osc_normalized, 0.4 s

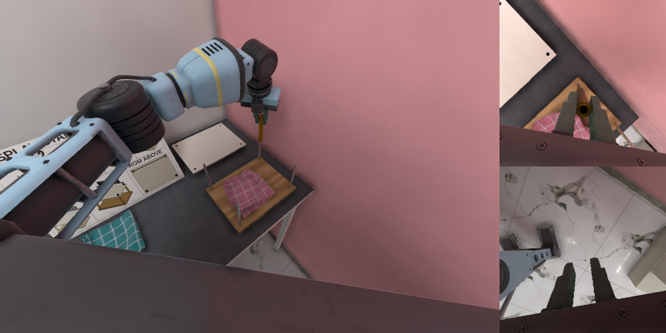R 65 -316 502, 0 -1 -100, -1 -100 1, 22. L 659 43 1025, 25 -6 -97, -15 -99 2, 17. Base. Head 8 50. Camera 144 11 1389, 64 9 -77, 14 -99 0

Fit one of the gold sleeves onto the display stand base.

[0.000, 0.000, 0.000, 0.000, 0.000, 0.000, 0.60, 0.000, -0.001, -0.049, 0.000, 0.000, 0.000, 1.00, 0.000, 0.000, 0.000, 0.000, 0.000]
